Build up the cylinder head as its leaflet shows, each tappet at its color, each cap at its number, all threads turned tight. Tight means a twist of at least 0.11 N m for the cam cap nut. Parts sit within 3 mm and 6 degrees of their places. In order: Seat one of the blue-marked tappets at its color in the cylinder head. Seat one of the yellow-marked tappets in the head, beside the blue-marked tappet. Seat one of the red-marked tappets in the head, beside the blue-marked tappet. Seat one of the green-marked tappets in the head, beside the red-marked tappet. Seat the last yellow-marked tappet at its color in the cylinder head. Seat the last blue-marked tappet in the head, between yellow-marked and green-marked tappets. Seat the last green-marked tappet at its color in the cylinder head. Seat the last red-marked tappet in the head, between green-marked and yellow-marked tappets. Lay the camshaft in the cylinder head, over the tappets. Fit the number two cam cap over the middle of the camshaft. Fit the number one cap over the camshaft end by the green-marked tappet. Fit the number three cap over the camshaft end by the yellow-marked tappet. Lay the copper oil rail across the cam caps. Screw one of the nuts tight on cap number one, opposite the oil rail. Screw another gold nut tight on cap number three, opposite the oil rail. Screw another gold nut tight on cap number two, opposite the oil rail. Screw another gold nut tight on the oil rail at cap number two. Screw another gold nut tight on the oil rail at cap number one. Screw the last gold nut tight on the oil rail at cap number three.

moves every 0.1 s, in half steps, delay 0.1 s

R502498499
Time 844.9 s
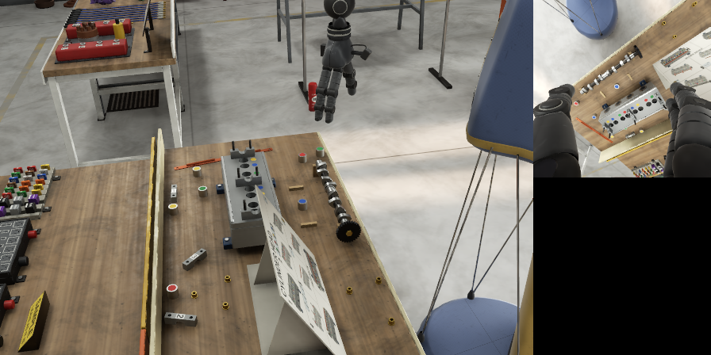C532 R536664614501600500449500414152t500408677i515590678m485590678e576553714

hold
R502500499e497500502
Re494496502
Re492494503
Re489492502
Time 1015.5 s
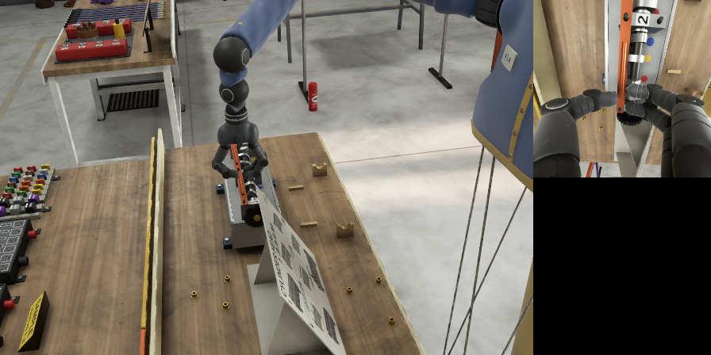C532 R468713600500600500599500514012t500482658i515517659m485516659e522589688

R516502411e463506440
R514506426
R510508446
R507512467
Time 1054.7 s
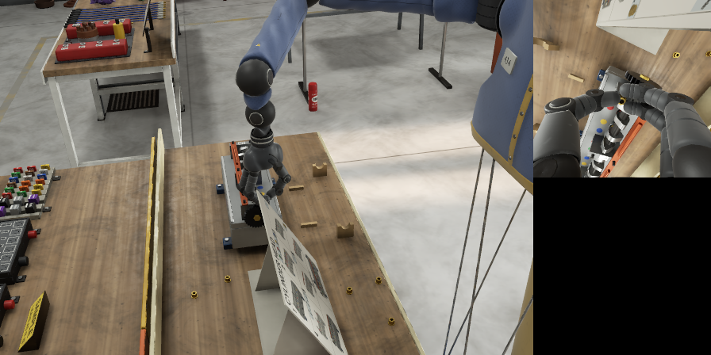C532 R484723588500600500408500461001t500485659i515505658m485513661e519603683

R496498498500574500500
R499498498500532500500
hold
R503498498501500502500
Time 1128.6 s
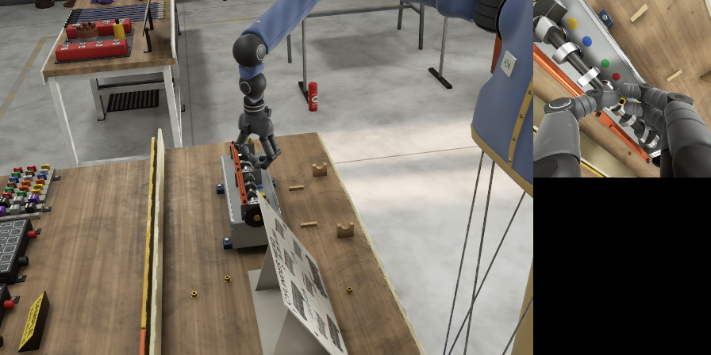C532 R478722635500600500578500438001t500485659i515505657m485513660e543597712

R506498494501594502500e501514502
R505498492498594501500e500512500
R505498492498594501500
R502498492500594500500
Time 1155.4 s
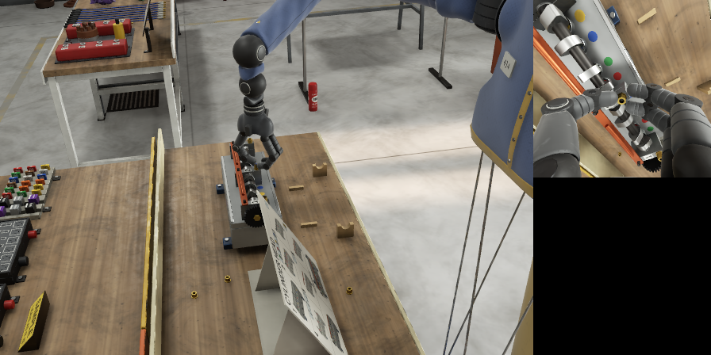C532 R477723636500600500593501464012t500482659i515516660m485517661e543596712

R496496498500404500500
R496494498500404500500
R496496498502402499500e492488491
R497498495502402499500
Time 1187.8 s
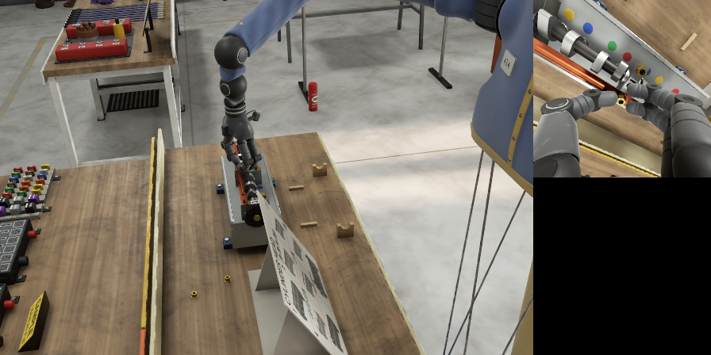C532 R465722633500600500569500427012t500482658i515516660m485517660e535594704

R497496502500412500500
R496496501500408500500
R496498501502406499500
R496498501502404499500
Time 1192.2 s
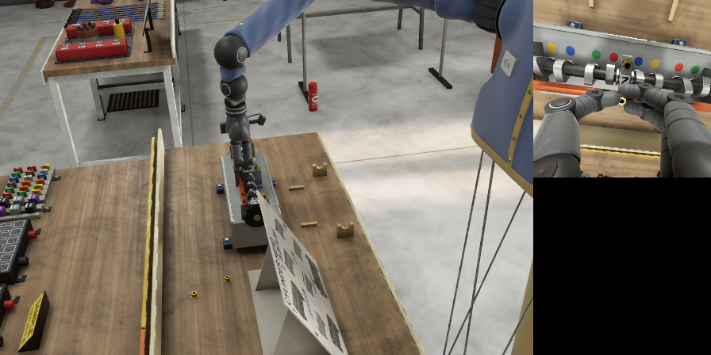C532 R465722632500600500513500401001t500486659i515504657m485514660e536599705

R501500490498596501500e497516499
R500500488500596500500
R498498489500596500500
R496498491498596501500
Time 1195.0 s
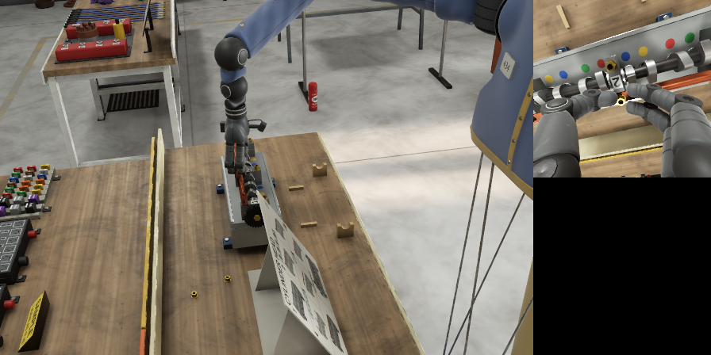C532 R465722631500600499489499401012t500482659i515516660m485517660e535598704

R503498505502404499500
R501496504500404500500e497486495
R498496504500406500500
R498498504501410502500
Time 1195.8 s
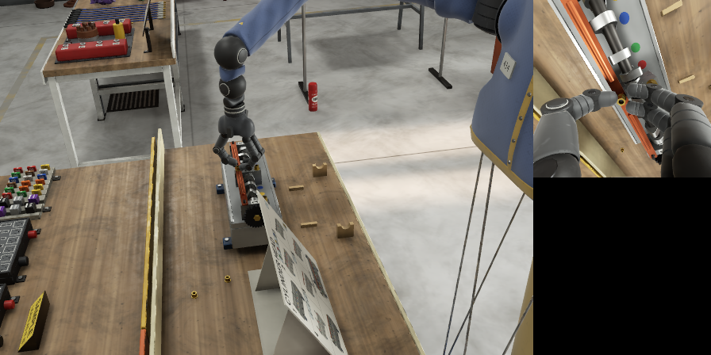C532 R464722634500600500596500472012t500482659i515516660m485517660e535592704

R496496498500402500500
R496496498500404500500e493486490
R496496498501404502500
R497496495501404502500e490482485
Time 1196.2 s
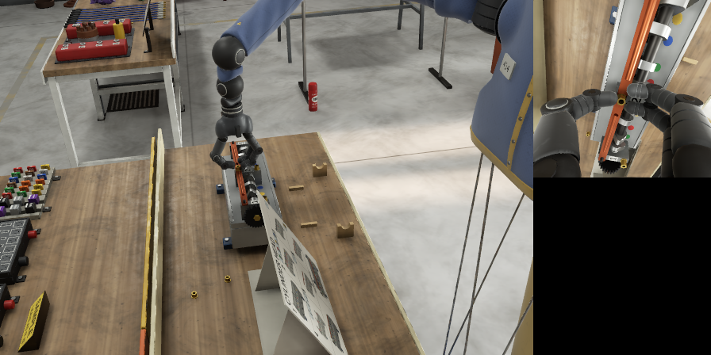C532 R462722634500600500590500543012t500482659i515516660m485517660e533589702

R498496494500404500500
R497494492500404500500
R498496494500402500500e486482483
R499496491500400500500
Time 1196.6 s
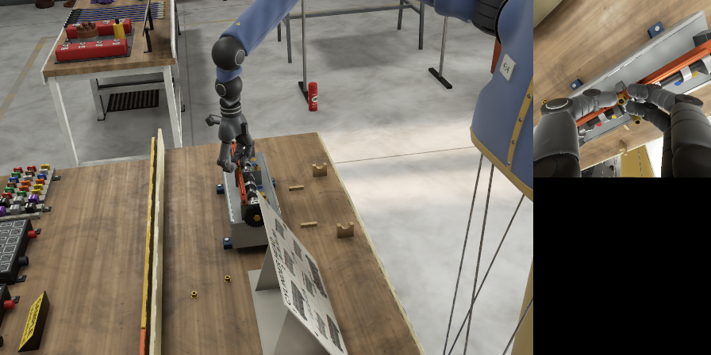C532 R461722633500600500539500592012t500482659i515516660m485517660e532585699

R500496488500400500500
R505500492503400501500
R503496493501412502500e491482482
R502496496500448500500
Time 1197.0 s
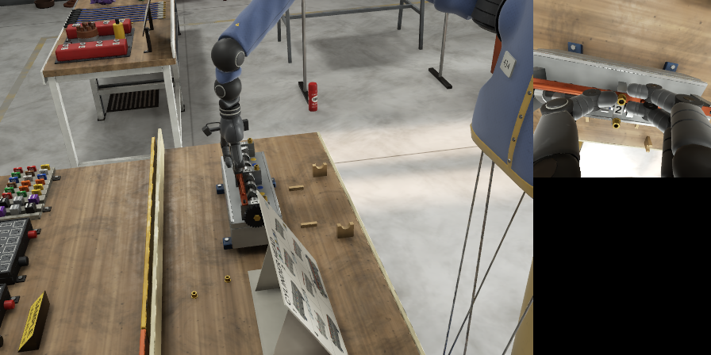C532 R461722631500600500466500594012t500482659i515516660m485517660e530580695

hold
hold
hold
R503496498500504500500t500505500i500495500m500495500
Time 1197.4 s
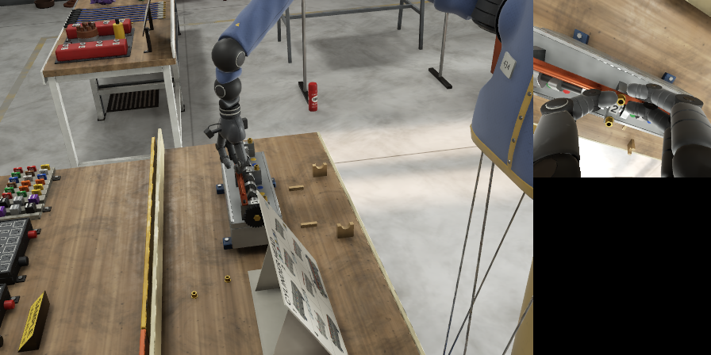C532 R461722631500600500453500588012t500482659i515516660m485517660e529578694

R503496498500510500500e502520506
R504496499500514500500t500505500i500495500m500495500e503522508
R503498501500518500500t500499500i500495500m500498500
R503498501500530500500i500495500m500500499
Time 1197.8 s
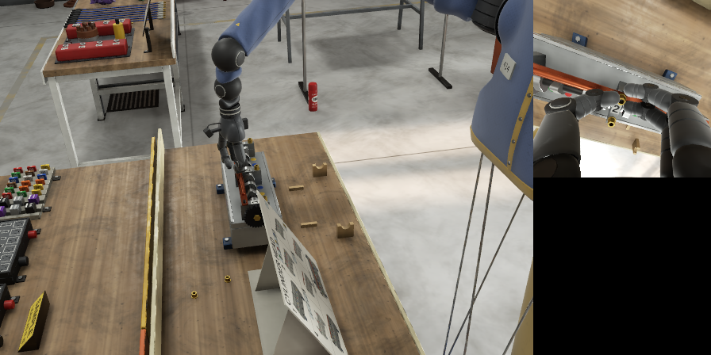C532 R461722631500600500460500592005t500485660i515511660m485513661e530580695

R503498501500544500500t500502498i500500499m500498498
R502496503501566502500t500505498i500500499m500496498
R503496505501588502500t500504498
R504498507500598500500e506524513
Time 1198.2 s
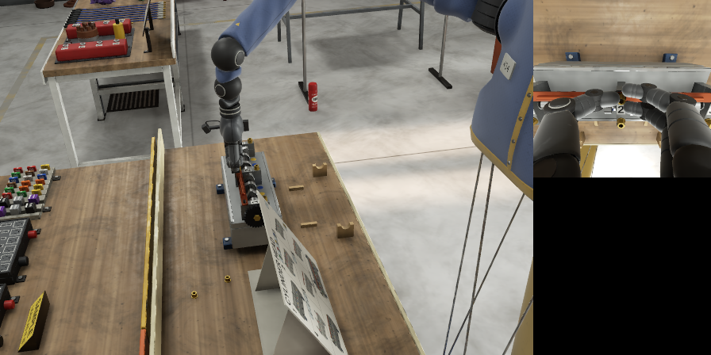C532 R461722632500600500500500600003t500485659i515509659m485513660e531583697

R506498506498600501500t500504497i500499499e505522511
R508498505500598500500t500505497m500495498e506524513
R509498503500600500500t500506497i500498499m500494498e507526510
R509498503500600500500e507524510
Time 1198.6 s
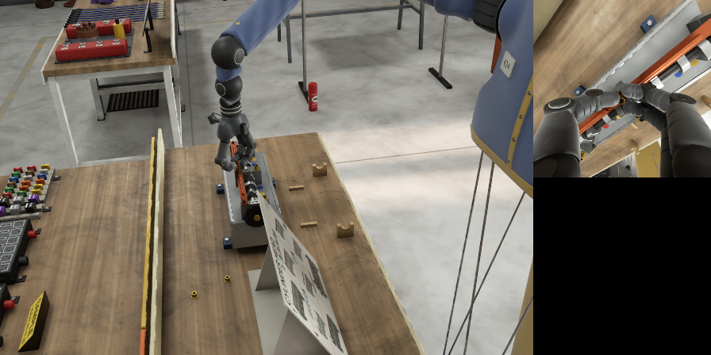C532 R461722633500600500568500573003t500485659i515508658m485513660e532587700

R510498501500596500500m500494497e507524510
R509498499500594500500t500507496i500499500m500494497e504522509
R511498498500594500500t500508495i500498499m500492496e507520510
R511500498500594500500e503520505
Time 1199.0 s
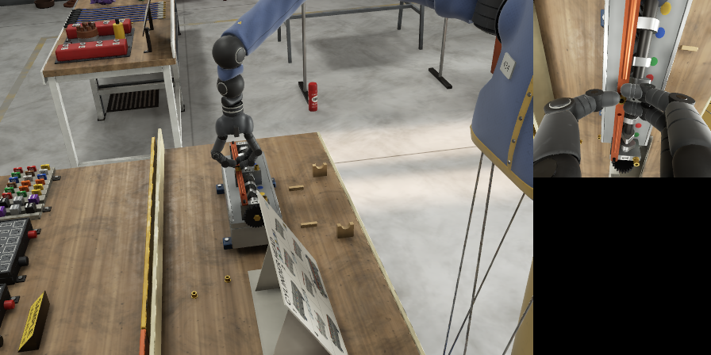C532 R463722634500600500600500509002t500485659i515507658m485513661e534591703

R511498495500594500500i500498499e504524507
R510498493500596500500e501520504
R510498493500594500500e501518502
R509498492500594500500e500518500
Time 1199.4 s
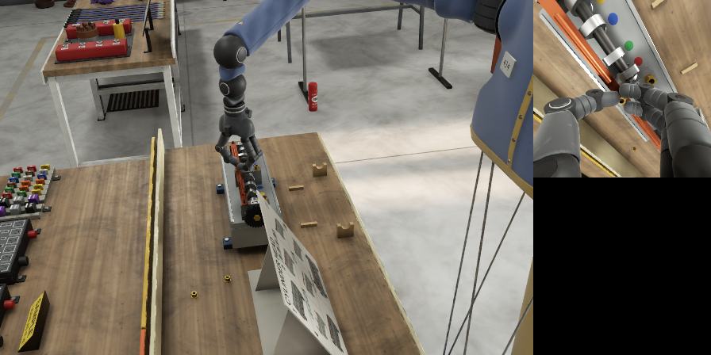C532 R464722633500600500581500442001t500486659i515505657m485513661e535595705

R508498490500596500500e501522502
R506498491500594500500e497518499
R505498490500594500500e497518499
R503498491500594500500e496516498
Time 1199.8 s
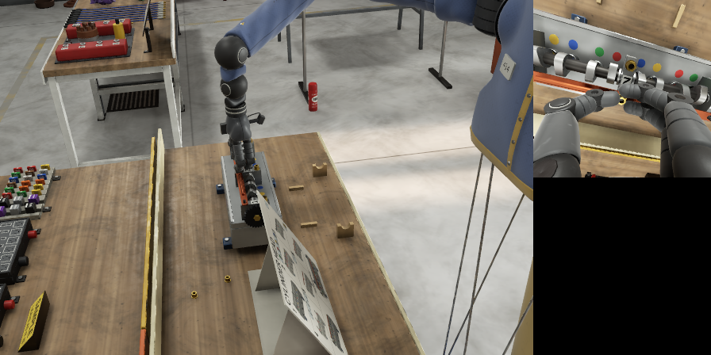C532 R465722632500600500524500403001t500486659i515505657m485513661e536598705

R502498489500594500500e497520499
R501498490500596500500e498518497
R499498491500596500500e499518498
R499498491500594500500e498518497
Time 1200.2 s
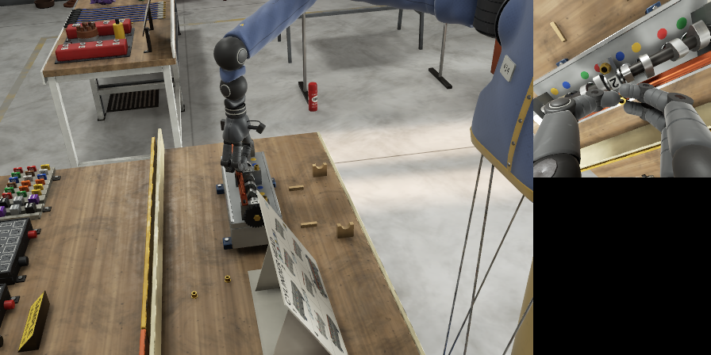C532 R465722631500600500454500411001t500486659i515505657m485514660e535601705

R497498492500594500500e496516498
R496498493498594501500e496514498
R496498493498596501500e496514498
R495498496500598500500e498518497
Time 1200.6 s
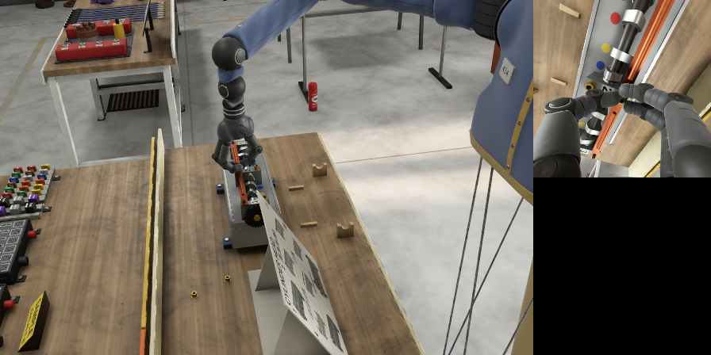C532 R464722630500600500407500463001t500486659i515505657m485514661e535604704

R494498499500600500500
R494498499501598502500
R497498499499574503500e500512500
R500498500498534501500
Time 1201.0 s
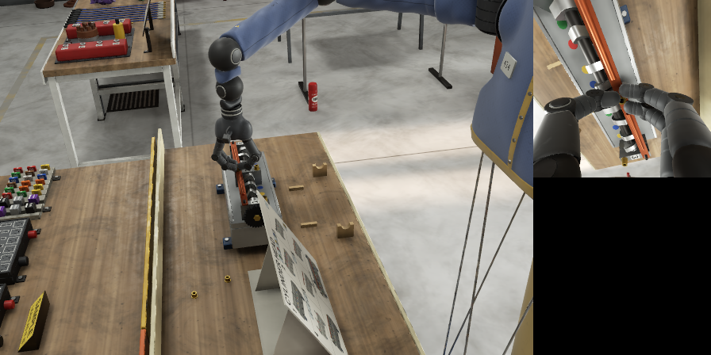C532 R462722630500600500406500534001t500486659i515505657m485514661e535607704

R502498499
Rt500508496m500490495
Rt500507497m500490496
R503498498501486502500t500503498m500495498
R503498498501464502500t500499500m500499500e491480494
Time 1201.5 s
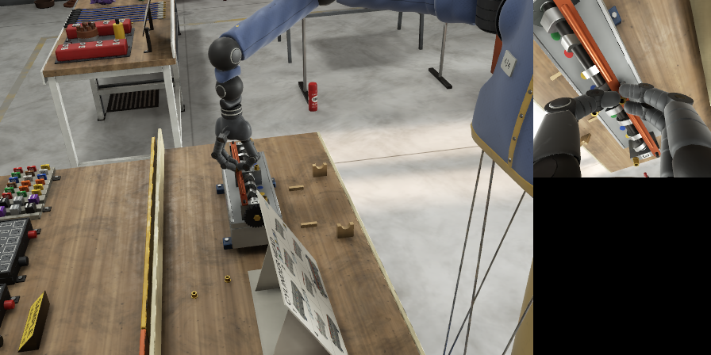C532 R462722630500600500409500541001t500486659i515505657m485514661e535607704

R505498497500440500500t500498500i500502500m500502500e494466494
R508498497500418500500t500497500i500503500m500504500
R511496498500406500500t500496500i500505500m500505500
R511494498500402500500t500498500i500508502m500502500e500484500
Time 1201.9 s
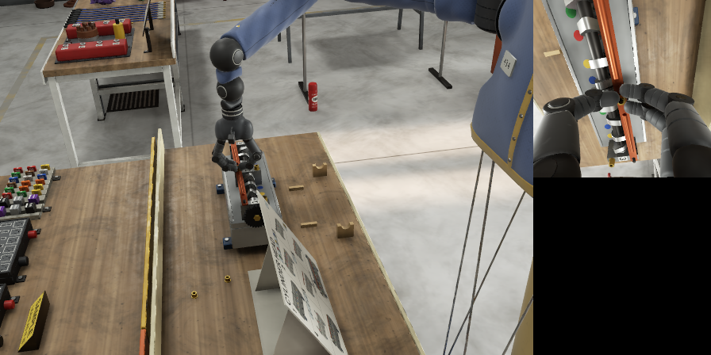C532 R463722630500600500400500501004t500484659i515506657m485515661e534602703

R509494499500404500500i500508502
R508496502502404499500i500506502
R508498502502404499500e498490497
R507496503500404500500i500502501m500499499
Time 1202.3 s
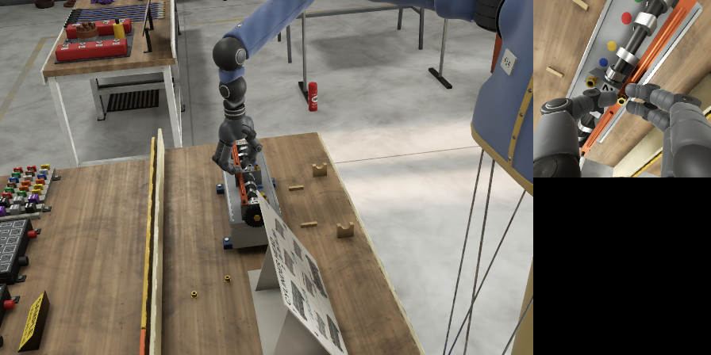C532 R464722630500600500425500434011t500482659i515514659m485517661e534599704

R505496504500404500500
R506496506500402500500e499486498
R506498506502404499500e498484497
R503498505500404500500e497484495
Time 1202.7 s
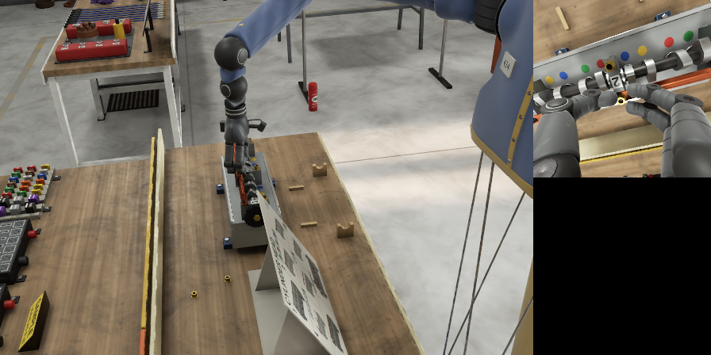C532 R465722631500600500488500401012t500482659i515516660m485517660e535596704

R501498504500404500500
R496492505501404502500
R501500504503408501500
R499496503500412500500
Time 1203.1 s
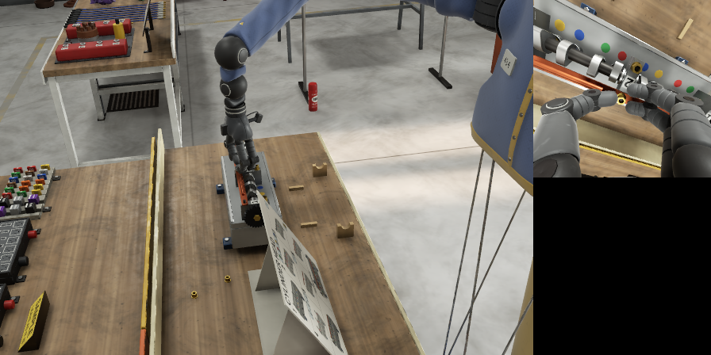C532 R465722633500600500556500417012t500482659i515516660m485516660e535593704

R498494501500412500500
R497496502500408500500
R497496502500406500500
R496496501501406502500e493484490
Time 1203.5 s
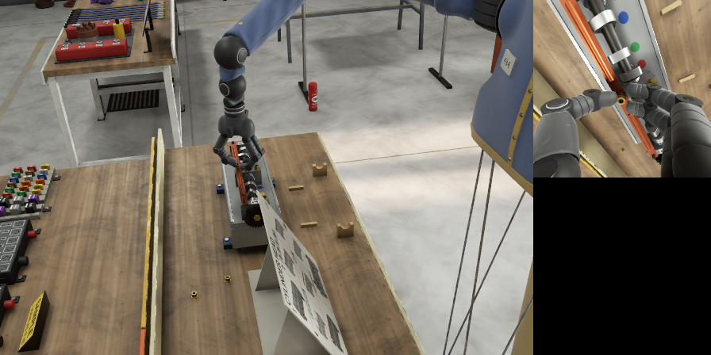C532 R464722634500600500596500471012t500482659i515516660m485516660e534591703

R496496498501404502500
R495496496502404499500
R495496496502404499500
R497498495500404500500e491480487
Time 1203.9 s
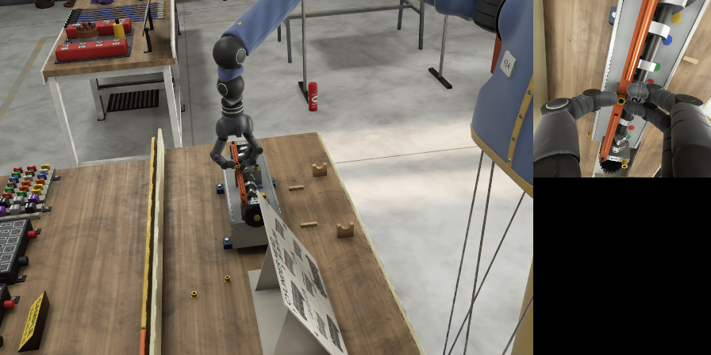C532 R462722634500600500591500542012t500482659i515516660m485516660e533587701

R498496494500404500500
R498494494501404502500
R499496491500402500500
R499496491500400500500e487478480
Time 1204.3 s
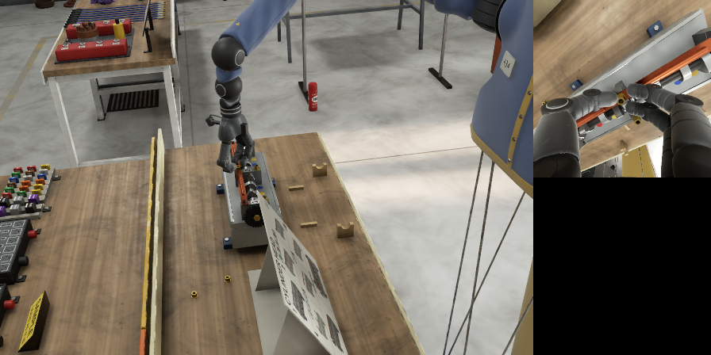C532 R461722633500600500541500591012t500482659i515516660m485516660e531582698

R502496492500398500500
R503496491501400502500
R505498492500426500500
R503496498500468500500
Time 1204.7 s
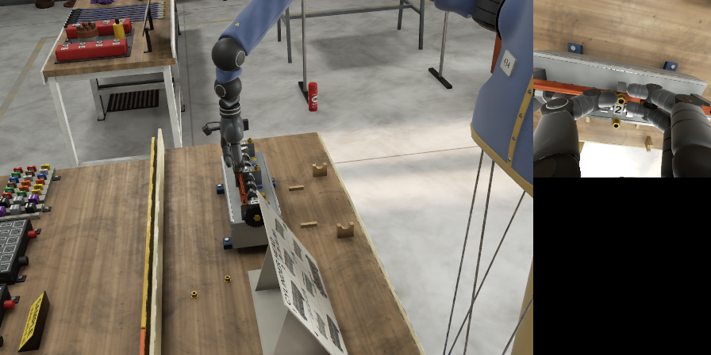C532 R461722631499600500467500594012t500482659i515516660m485516660e529577694

R503496501500492500500
hold
Rt500501499
R502496496500504500500t500505499i500496500m500495500
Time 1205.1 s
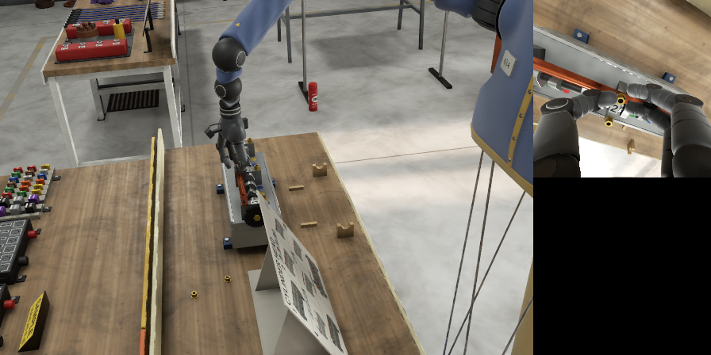C532 R461722631500600500453500588012t500482659i515516660m485516660e529576694

R502496496500508500500t500505500
R502498499500512500500t500504500i500495500m500495500e499524506
R503498501500516500500t500498500i500495500m500499500e503532512
R503498501500524500500i500495500m500500499e505542516
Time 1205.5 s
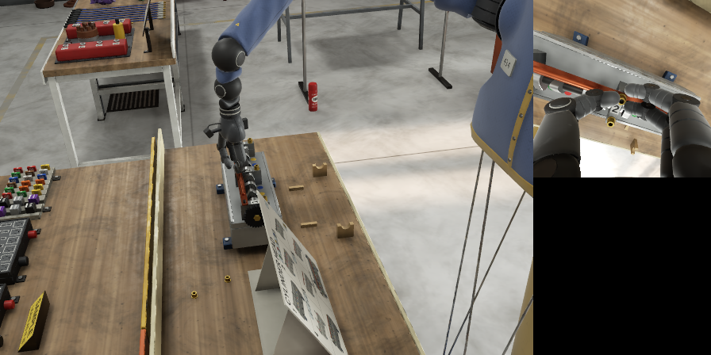C532 R461722631500600500458500591005t500485659i515512660m485514661e529578695

R501498502501536502500t500500499i500499500m500499499e508548519
R502498503501558502500t500504498i500500499m500497498
R502496503500582500500t500507497i500498498m500495498
R503496505500594500500t500508496i500496497m500494497
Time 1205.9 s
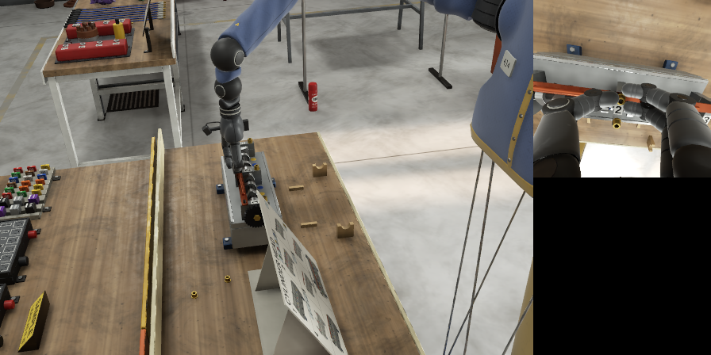C532 R461722632500600500485500599004t500484658i515509660m485513660e531586699

R505498504500598500500i500497498
R506498506500600500500i500498499m500492497e508518512
R508498505500598500500e505518508
R509498503501596502500e507520510
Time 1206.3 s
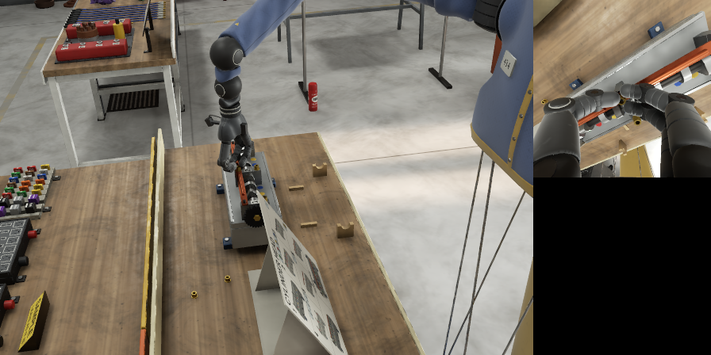C532 R461722633500600500555500584002t500485659i515506657m485513660e533590701

R510498501501594502500e505518508
R510498501500590500500e502508503
R509498499498588501500e503506505
R511498498500590500500
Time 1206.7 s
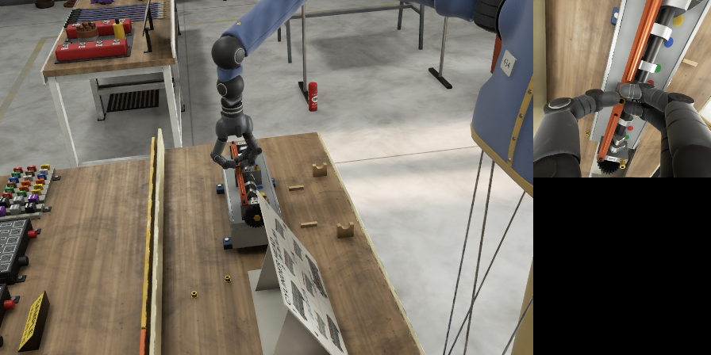C532 R462722634500600500596500528002t500485659i515505657m485513660e534593703

R509498496500592500500
R509498496500594500500t500508496i500499500
R510498493500596500500e503518505
R509498492500596500500e500516500
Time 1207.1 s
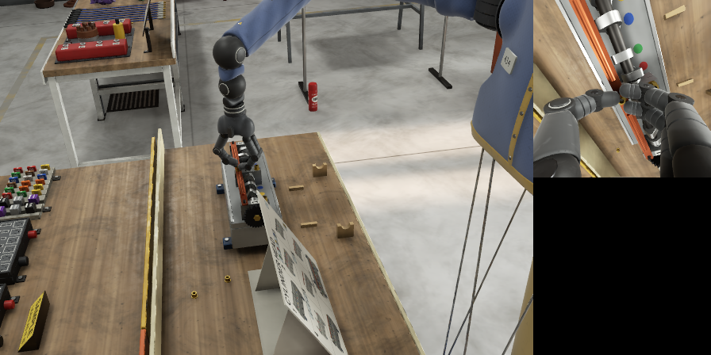C532 R464722634500600500592500461001t500485659i515505657m485513661e535596705

R506498491500594500500
R506498491500594500500e499516498
R505498490498596501500e500514500
R503498491500596500500e497516499
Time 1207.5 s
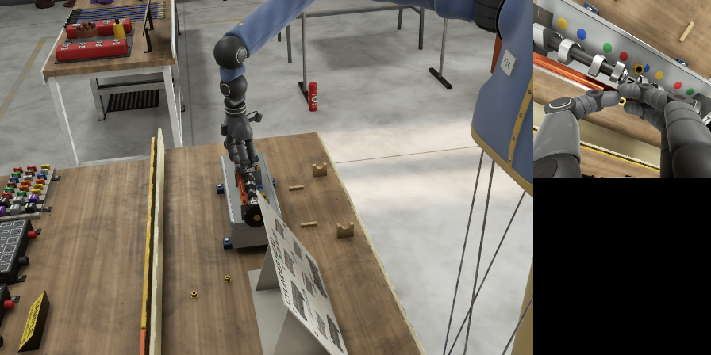C532 R465722633500600500543500410001t500486659i515505657m485513661e536599705

R502500489500594500500e495518496
R501498490500594500500t500508495i500499500m500490495e496520498
R501498490500588500500e498514497
R500498493500554500500e499510498
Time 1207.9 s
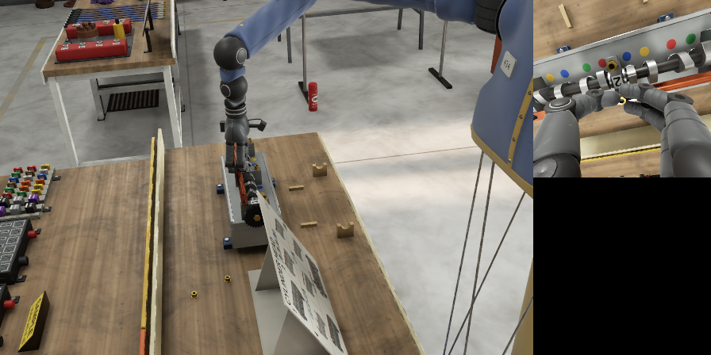C532 R465722631500600500473500404001t500486659i515504657m485513661e536602705

R501498494500520500500
hold
R502498496
R502498496500500500500t500510495i500499500m500489495
